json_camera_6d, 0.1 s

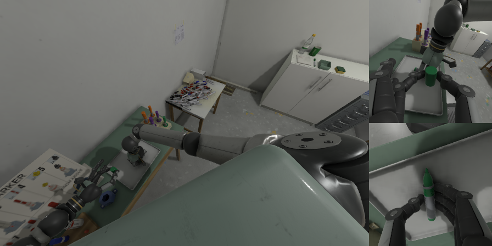R -291 230 793, -11 56 82, -66 57 -48, 18, tips 0 -20 145, 23 15 147, 0 16 147, -23 16 147. L -349 235 603, 44 -48 76, 90 27 -35, 18, tips 0 19 145, 23 -78 146, 0 -16 146, -23 -77 146. Base. Camera 806, 0 -57 -82
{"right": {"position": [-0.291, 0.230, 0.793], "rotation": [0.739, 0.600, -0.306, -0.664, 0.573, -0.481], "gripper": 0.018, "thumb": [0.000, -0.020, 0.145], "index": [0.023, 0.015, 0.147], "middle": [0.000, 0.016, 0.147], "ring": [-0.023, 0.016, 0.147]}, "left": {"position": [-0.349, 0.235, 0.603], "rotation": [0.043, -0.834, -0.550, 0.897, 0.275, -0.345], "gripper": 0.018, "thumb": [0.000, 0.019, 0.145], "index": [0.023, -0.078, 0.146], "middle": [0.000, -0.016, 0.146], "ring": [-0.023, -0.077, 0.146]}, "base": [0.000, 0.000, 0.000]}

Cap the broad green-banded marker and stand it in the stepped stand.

{"right": {"position": [-0.290, 0.229, 0.792], "rotation": [0.739, 0.601, -0.304, -0.664, 0.573, -0.481], "gripper": 0.001, "thumb": [0.000, 0.007, 0.132], "index": [0.023, 0.002, 0.141], "middle": [0.000, 0.003, 0.141], "ring": [-0.023, 0.002, 0.141]}, "left": {"position": [-0.349, 0.235, 0.603], "rotation": [0.044, -0.834, -0.550, 0.897, 0.275, -0.345], "gripper": 0.002, "thumb": [0.000, 0.007, 0.140], "index": [0.023, -0.078, 0.146], "middle": [0.000, 0.004, 0.138], "ring": [-0.023, -0.078, 0.146]}, "base": [0.000, 0.000, -0.001]}
